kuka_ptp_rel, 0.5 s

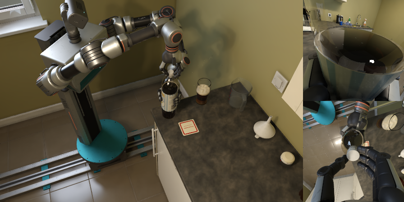R joints 130 -8 -112 54 138 -95 18, 608 47 341, 0 0 -100, 79 61 0, 22, tips 0 -20 145, 23 18 146, 0 19 146, -23 16 146. L joints 102 40 -118 97 -138 -25 -35, 608 22 159, 29 -95 -10, -95 -30 9, 58, tips 0 41 144, 23 -32 145, 0 -35 146, -23 -39 146. Torso joints 691. Base. Camera 1011 -816 1250, -34 55 -76, 87 48 -4

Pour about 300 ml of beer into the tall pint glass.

R: PTP_REL {A1 1.13, A2 1.17, A3 -0.22, A4 3.16, A5 0.88, A6 1.16, A7 55.43}
R: GRIP(6.6)
L: PTP_REL {A1 -0.04, A2 -0.04, A3 0.00, A4 -0.06, A5 -0.01, A6 -0.02, A7 0.01}
L: GRIP(43.4)
